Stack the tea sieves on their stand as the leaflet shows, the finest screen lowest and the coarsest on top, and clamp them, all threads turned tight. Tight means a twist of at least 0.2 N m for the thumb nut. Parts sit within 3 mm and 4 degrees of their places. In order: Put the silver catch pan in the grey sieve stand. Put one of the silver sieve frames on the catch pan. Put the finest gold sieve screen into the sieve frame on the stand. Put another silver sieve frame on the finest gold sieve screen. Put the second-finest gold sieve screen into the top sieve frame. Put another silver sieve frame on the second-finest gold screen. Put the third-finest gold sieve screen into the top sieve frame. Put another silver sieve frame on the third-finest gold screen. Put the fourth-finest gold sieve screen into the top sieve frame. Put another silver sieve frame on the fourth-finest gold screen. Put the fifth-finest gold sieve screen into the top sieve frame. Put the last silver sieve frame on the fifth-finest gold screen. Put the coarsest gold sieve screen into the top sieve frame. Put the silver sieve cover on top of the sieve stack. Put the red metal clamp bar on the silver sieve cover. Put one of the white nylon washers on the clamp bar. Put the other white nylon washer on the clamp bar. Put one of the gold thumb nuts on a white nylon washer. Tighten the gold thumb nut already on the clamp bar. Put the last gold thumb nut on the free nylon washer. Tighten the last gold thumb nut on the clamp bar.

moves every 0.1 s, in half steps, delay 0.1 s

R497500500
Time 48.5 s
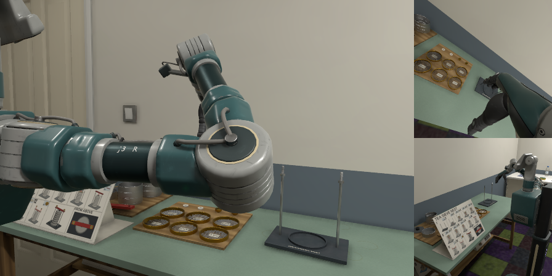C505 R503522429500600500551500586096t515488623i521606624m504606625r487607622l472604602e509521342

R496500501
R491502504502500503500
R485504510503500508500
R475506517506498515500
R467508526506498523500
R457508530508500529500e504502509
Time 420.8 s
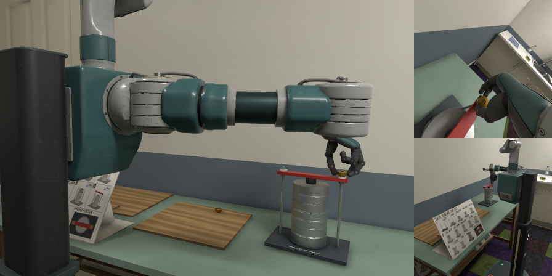C505 R598546454500600499600500494025t516528623i523568625m506568625r490540565l479539558e557501373

R494498499502416499500i500497501m500497501
R496498498503446498500i500497501m500497501
R497498500502476499500i500494500m500495500
R497500502500492500500i500494500m500495500
R497502502500494500500i500494500m500495500
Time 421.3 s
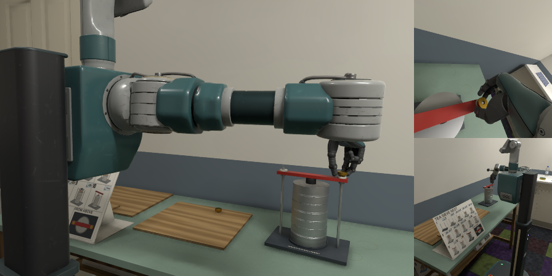C505 R598546454500600499593500536023t515523624i524561626m506562626r490540566l479539560e555501363

Ri500494500m500500499
R496500498502496499500i500493499m500501499
R496500498500496500500i500493499
R498500497500500500500t501509499i499496499m500496499
R499500498500524500500t502522494i498492496m499489496r500500497l500501498
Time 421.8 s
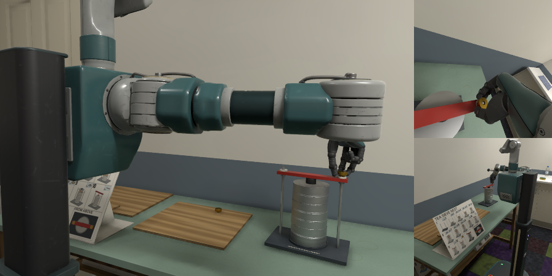C505 R598546454500600500592500539018t515524624i524553625m506562625r490540566l479539560e555501363

R499502498500552500500t503530489i497488493m499485493l501500497
R499502498498568501500t501522493i498490495m499488495r500500497l501500497
R499502496498570501500t500520493m500485493r500500497l501500498
R500502493498570501500t501522492m499481491l500500498
R500502493498570501500t502525489i499498499m498478489r499500497l500500498
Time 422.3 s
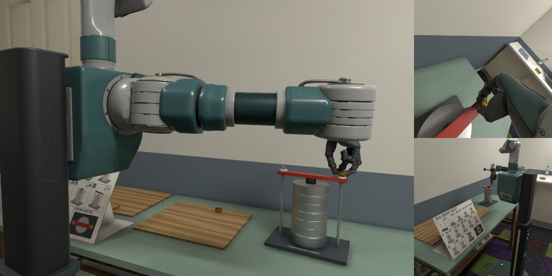C505 R599545455500600500599500485003t517536622i522546621m507562625r491540561l479539556e558502375

R496504491500572503500t502523490i498494497m498483492l500500498
R491504492500566503500t502523490i497489496m501482493r500501497l500501498
R486502495497544502500t503517492i496486495l500501498
R486502498497520502500t503517492i495484494m499482493r500501498l500501498
R487502500498508501500t503516492i494485493m496481491
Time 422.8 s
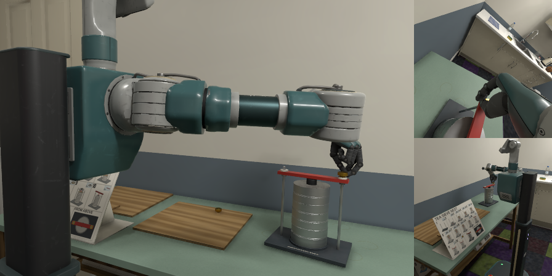C505 R600546453501600500582499443000t515548618i525546624m509558625r490541558l479540553e559503385

Rt503515493i494488494m495481491
R487502500500502503500t503505498i497495497m496488494r500500501l500500501
Rt502486505i501512502m496505499r500500502l501498503
Rt501473506i501522502m497514500r500499506l500499505
Rt501473505i501519501m498514499l500499504
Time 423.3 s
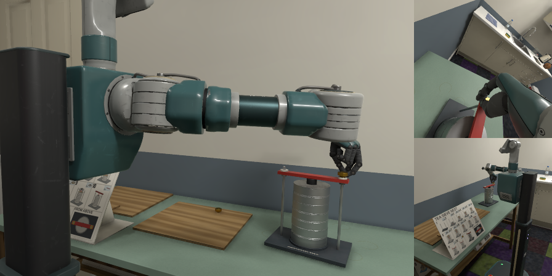C505 R599545454500600500581500441009t515537622i524557626m508565625r490541560l479539555e559503387

Rt500484502i500515500m498511499
Rr500500502l500500502
Rm499501500r500500502
Rm500498501r500500502l501500502
Rr500500502
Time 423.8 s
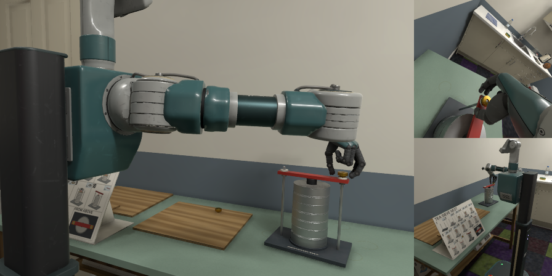C505 R598546453500600500581500441037t515521624i524572626m506574625r490540565l478539559e559504387

hold
Rm500499500
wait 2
R496500491m500499500
R495500484t500501500i500499500
R495500479
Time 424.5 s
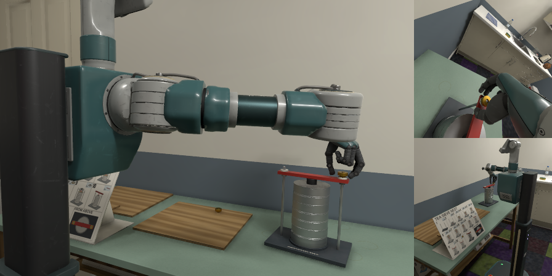C505 R598546452499600500581500441036t515521624i524572626m506572625r490540566l479539559e559504386

R494498482
R494498489
R495500496
hold
hold
hold
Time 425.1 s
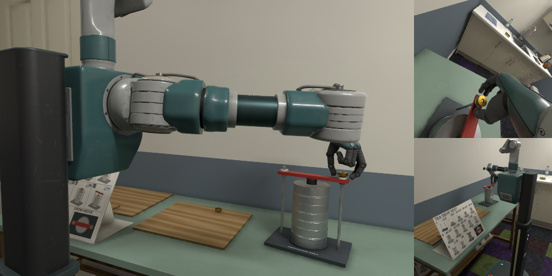C505 R598546449499600500581500441035t515522624i524571626m506572625r490540566l479539559e559504383

R497500500500464497500m500499500
R496498501500428497500
R494498499500412497500t500501500
R494498502502410499500t500502500i500497500m500497500
R494498502502410499500t500505500i500494500m500495500
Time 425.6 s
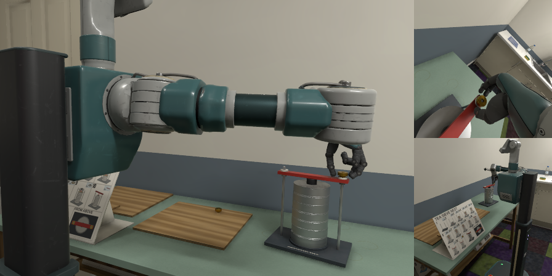C505 R597546450500600499599500486034t515522624i524571626m506571625r490540566l479539559e557503373

R494496499502416499500m500495500
R497498500500444497500t500504500i500494500m500495500
R497500500502476499500t500504500i500494500m500495500
R497500502502492499500t500504500i500494500m500494500
R496500501502494499500t500499500i500494500m500500499
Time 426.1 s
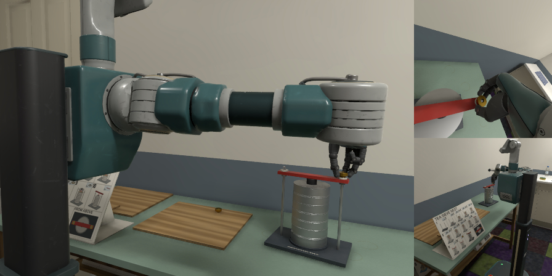C505 R597546450500600499594500535021t515527625i524562626m506564626r490540566l479539559e554502360

R497500500500494500500t500506499i499496499m500496498
R497500500501496502500t502520494i498492497m500489496r500500498l500500498
R497500500500496500500t503532488i497486494m499483493r500500497
R497500500502500499500t503527490i498488495m499486494r500500497l501500497
R497500500500526500500t503524491i498490496m500487494r500500497
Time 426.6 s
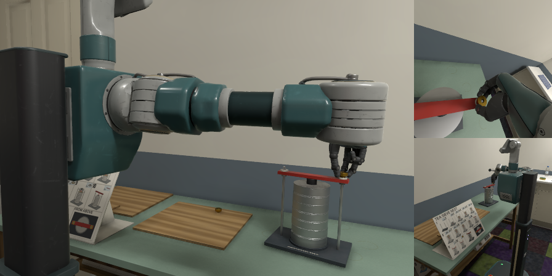C505 R597546450500600500592500539016t515530624i524558625m505563626r490540563l479539557e553502359

R499500498500552500500r500500497l501501498
R500502500498566501500t503525491i497489496m500485494r500500497l500500498e517500550
R499502498498570501500t506529488i497488495m499483492r500500497l500500498
R500502497498570501500t509532486i497487494m498481491r500500497l500500498
R499502496498570501500t513533485m498480490l500501498
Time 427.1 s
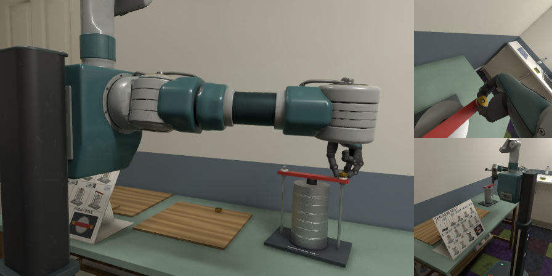C505 R597546450500600500599500485015t507531623i524557624m506565626r491540559l479540554e557503371

R498502494498572501500r499501498l500501498e511500559
R498502494498568501500t516532486
R498500494498544501500
R498502494498520501500t517532486i496488495m501479490r500501499l500501499
R496502491500510500500t509532486i496488496m501477490
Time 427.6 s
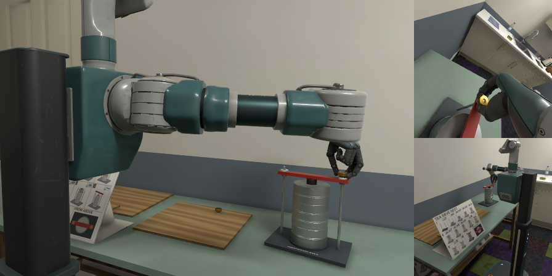C505 R598546451500600500582500443012t517533623i524555623m506565626r490541557l479541552e559503383

Rt504524491i497491497m500482493
R494502492500504503500t501509498i499497499m497493498
Rt493493501i501503500m497502500r500499501l500499501
R492502496498500501500t493492501i502504500m499503500
R492502493t494493501i501504500m499503500
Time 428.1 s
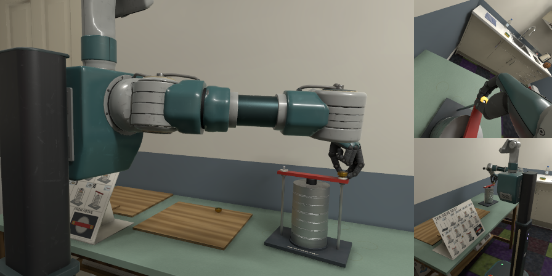C505 R598545450500600500580500441009t522536622i524554623m506565626r490541557l478541552e559503383

Rt496495501i500504501m499502500
Rt497493501i501509501m499505500r500500501l501500501
Rt498491500i499515501m500507499r500500503
Rt498494500i499515500m501504499r500499504l501499505
Ri499507501m501500500r500501505
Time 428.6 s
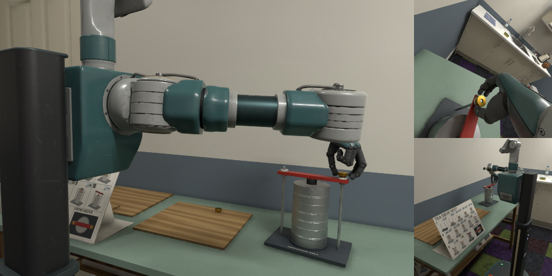C505 R598545448500600500580500440032t516524624i525568624m505573625r490540559l479540553e559503383

Rt499499501m501498500r500501504
Ri500498501r500501503l500500502
Rr500500502l500500502
Rr500500502
Rl500500501
R497500500500494500500t500501500m500499500
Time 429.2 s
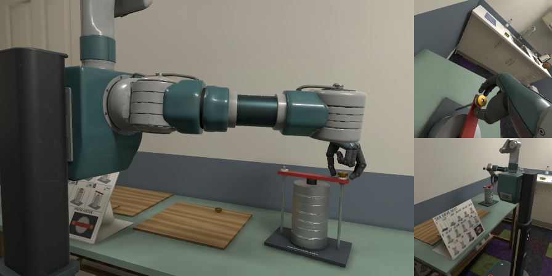C505 R598546449500600500581500441035t515522625i524571626m506572625r490541565l479539559e559503383

R498498501502464499500
R498498501502430499500
R496498501500414497500
R496498501500410497500t500503500i499496500m500497500
R494498502502410499500t500505500i499494500m500495500
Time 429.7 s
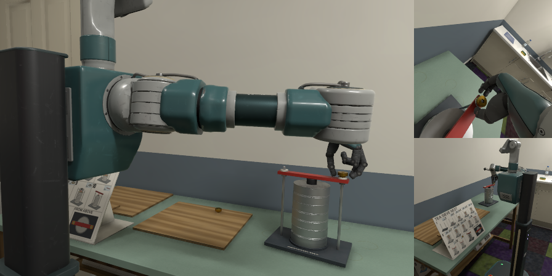C505 R598546450500600499599500486033t515523625i524571626m506571625r490541566l479539559e557503369

R496498501502416499500t500505500i500494500m500495500
R496498501502444499500t500505500i500494500m500495500
R497498500502476499500t499500500i500494500m500495500
R497498500502492499500t499500500i500494500m500495500
R497500500502494499500i500493500m501500500
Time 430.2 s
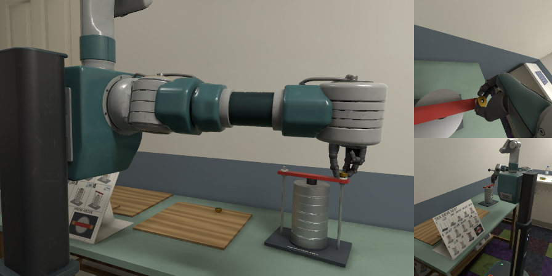C505 R597546450500600499594500535021t516526625i524561626m506563626r490541566l479539559e554502360

R497500500t500503499i500498499m500499499
R497500500500496500500t501518495i498492497m500492497r500500499l500500499
R497500500500496500500t502530489i497486494m499485494r500500497l500500497
R497500500500500500500t503531488i497485493m499485493l501500497
R499500498500524500500i497485494m499485493r500500497
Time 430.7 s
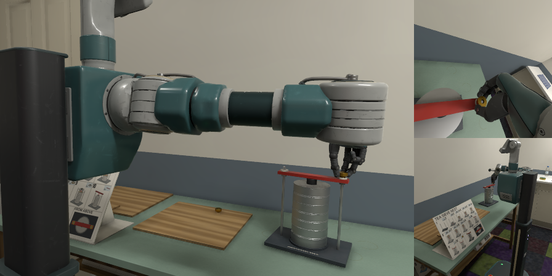C505 R597546450500600500592500539016t516529624i524559626m506562625r490541564l478539557e553502359

R499500498500552500500t502529489r500500497l501501498
R499500498500566500500l500500498e517498547
R499500496498570501500t504531487i498486494m499483492r500500497l500500498
R499502496498570501500t508535485i498485494m499481491l500500498
R500502493498570501500t511538482i497484493m498478489r500501497l500501498
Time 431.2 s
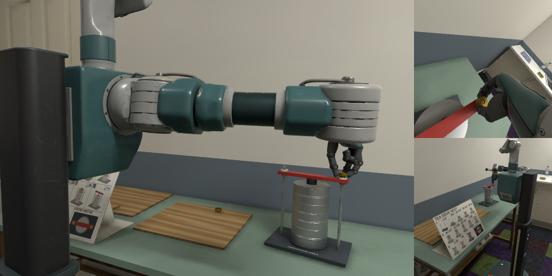C505 R597545451500600500600500497015t510529624i523556625m507563626r490541560l479540554e556502368

R498502491500572503500t514540481m498476488l500501498
R497502492500568503500m501475487r499501498
R497502492498546501500t518539481m506478488l500501499
R496502491498522501500t521539481m503476487r499501499l500501499
R496500491498510501500
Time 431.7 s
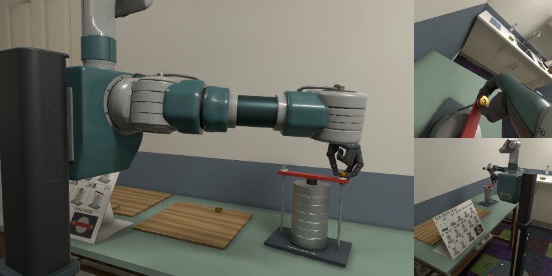C505 R598545451501600501583500444011t502532622i522552624m503564626r490542557l478541551e559504383

Rt524539481m502474487r500501499
R496502491498504501500
Rt526539480
Rt527540480m498473486
hold
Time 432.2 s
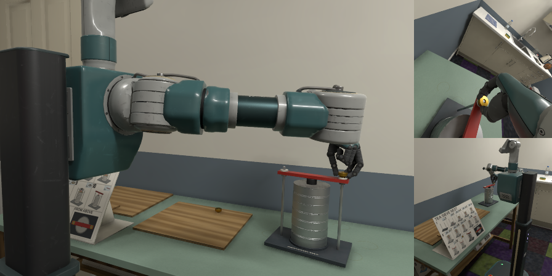C505 R598545451501600500581499442012t503532622i523552624m508565626r490543556l478542551e559504383

Rt519532488i498490496m498479490
Rt498510497i500498499m500492497
R489500498t483482505i501501500m501505502
Ri500500499m501508502
Rt483481504i500500499m502507501
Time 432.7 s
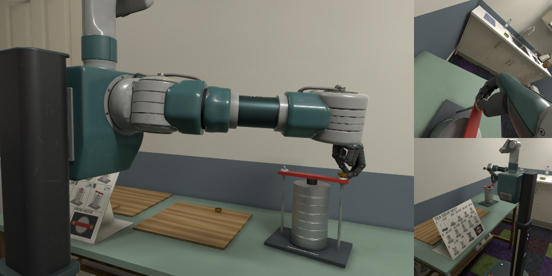C505 R600545449501600500580499440000t525546620i523556625m506562626r490543556l478542551e559504383

Rt483481503i500500499m502505500
Rt482476504i500506500m501506500r500499501l500499501
Rt483467504i501513501m500509500r500497503
Rt483459503i500517501m499510499r500498506l501498505
Rt483455503m499505500l501499503
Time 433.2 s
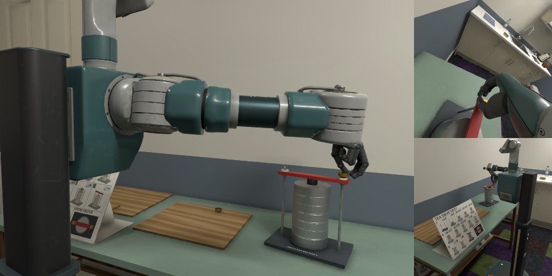C505 R600545449501600500580499439013t521542619i524566625m508574626r490540558l478541552e559504383

Rt488466500i500507500m499501500r500500503l501499505
Rt504502501r500500502l500499504
Rt509514502r500500502l500499504
Rt508515501r500500502
Rt504508500r500500502
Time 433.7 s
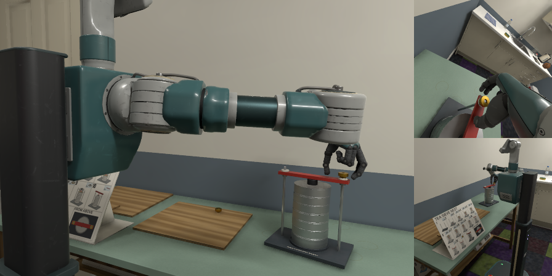C505 R598546450500600500581500441049t512512624i524576625m506577626r490540564l478539559e559504383

Rr500500502
R497498502t501500500i500502500m500501499
R498486514500498500500
R499470528500494500500m500501500
R500452550500490500500e502480543
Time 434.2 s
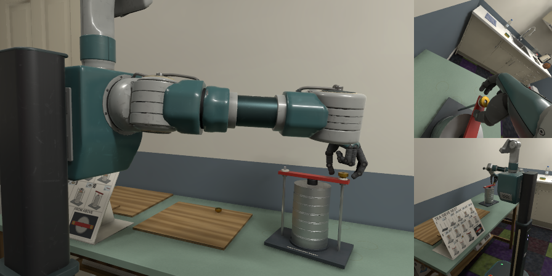C505 R598544451500600500581500441046t515516624i524577625m506577625r490540566l478539560e559504384

R498440568500486500500t500502500i500498500m500498500e501472562
R493434585500482500500t500505500e496470575
R485436591500480500500t501514498i499494499m500494498r500501498l501501498e492472580
R476446595502478499500t500502500i500499500m500499500r500501500l501500500e488472578
R465458598502478499500t500496501r500500501
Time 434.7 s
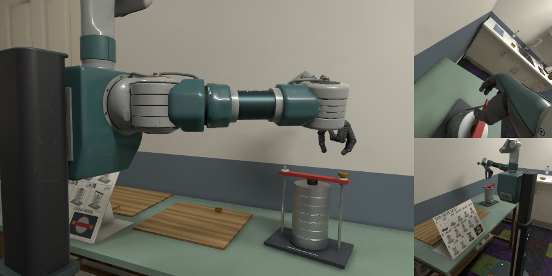C505 R597528472499600499589501454033t516525623i523574625m506573624r490541565l479539559e558496405

R451476599502476499500l500500501
R440492597502474499500t500497500
R431508588500474497500
R425522583499476498500
R419538575500476500500e480512547
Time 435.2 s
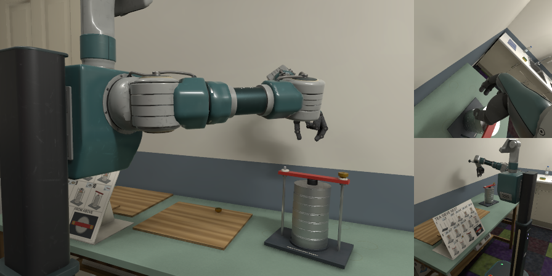C505 R583525497500600499597500475041t515519624i524575625m506575625r490540566l479539560e552495423

R417548566503476500500e483516540
R417556556502478499500e485524534
R417562549500480500500
R416568545501480502500
R419576538501480502500
